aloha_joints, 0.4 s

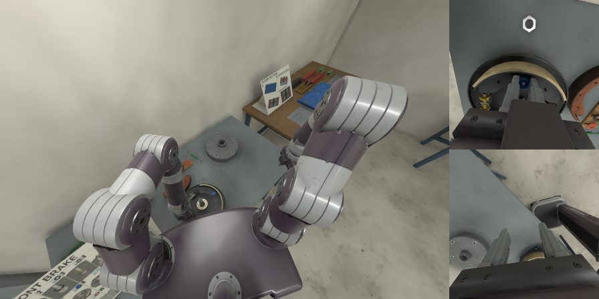R joints 40 4 19 129 0 27 -126, 261 -361 311, 0 0 -100, -100 8 0, 54. L joints -24 26 58 112 0 -17 143, 231 113 99, 0 0 -100, 87 50 0, 20. Torso joints 906. Base. Camera 12 -20 912, 57 -15 -81, -25 -97 0
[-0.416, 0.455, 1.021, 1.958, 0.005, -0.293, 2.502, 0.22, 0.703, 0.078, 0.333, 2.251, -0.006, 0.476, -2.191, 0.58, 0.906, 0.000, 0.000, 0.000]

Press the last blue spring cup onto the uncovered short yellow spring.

[-0.415, 0.447, 1.017, 1.966, 0.004, -0.287, 2.501, 0.37, 0.703, 0.078, 0.333, 2.251, -0.006, 0.476, -2.191, 0.58, 0.906, 0.000, 0.000, 0.000]
